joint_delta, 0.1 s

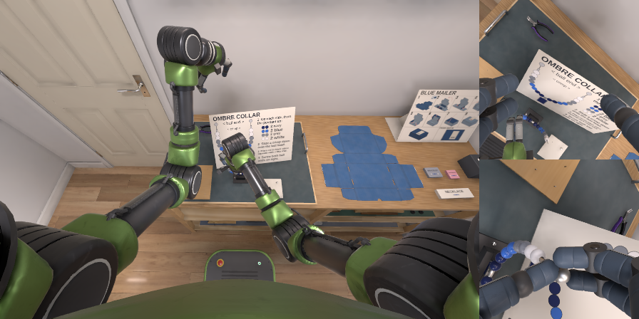R joints -31 13 90 -1 -107 -10, 536 67 982, 44 38 -81, 61 54 58, 0, tips 0 -9 129, 12 4 128, -12 12 131. L joints -11 37 113 20 -97 141, 665 96 1328, 41 8 -91, 56 -81 18, 72, tips 0 45 145, 12 -43 147, -12 -44 146. Torso joints 780. Base. Camera 101 1 1769, 50 1 -87, 1 -100 0

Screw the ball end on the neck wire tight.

R457513482534511881500t500504497i500500500m500494497 L500500500500500500499t500500500i500500500m500500500 B500500500
